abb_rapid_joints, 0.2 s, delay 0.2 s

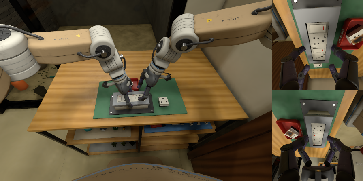R joints 106 12 -117 90 -44 19 -6, 419 -38 951, -1 38 -93, -100 -1 0, 54, tips 0 -35 146, 0 35 147. L joints 93 1 -100 75 -66 8 -14, 415 5 911, 1 -25 -97, 100 1 0, 72, tips 0 46 146, 0 -42 146. Torso joints 523. Base. Camera 96 -4 1384, 61 -3 -79, -5 -100 0
T_ROB_R: MoveAbsJ [106.5,12.1,-116.5,89.8,-44.1,19.0,-6.5], vmax, fine, tool0;
T_ROB_R: g_MoveTo 53.5;
T_ROB_R: Set_thumb [0.0,-35.1,145.8];
T_ROB_R: Set_index [0.0,35.0,146.8];
T_ROB_L: MoveAbsJ [92.7,1.2,-100.2,74.9,-66.5,7.5,-14.1], vmax, fine, tool0;
T_ROB_L: g_MoveTo 71.5;
T_ROB_L: Set_thumb [0.0,46.3,145.8];
T_ROB_L: Set_index [0.0,-41.9,146.0];
Set_torso [522.6];
Set_base [0.0,0.0,0.0];

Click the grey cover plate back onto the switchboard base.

T_ROB_R: MoveAbsJ [103.4,10.2,-117.2,88.1,-42.9,16.6,-7.0], vmax, fine, tool0;
T_ROB_R: g_MoveTo 53.7;
T_ROB_R: Set_thumb [0.0,-34.9,145.4];
T_ROB_R: Set_index [0.0,34.9,146.9];
T_ROB_L: MoveAbsJ [91.7,1.2,-100.7,74.9,-65.7,6.6,-14.4], vmax, fine, tool0;
T_ROB_L: g_MoveTo 56.6;
T_ROB_L: Set_thumb [0.0,5.0,135.0];
T_ROB_L: Set_index [0.0,14.7,123.0];
Set_base [0.1,0.0,0.0];
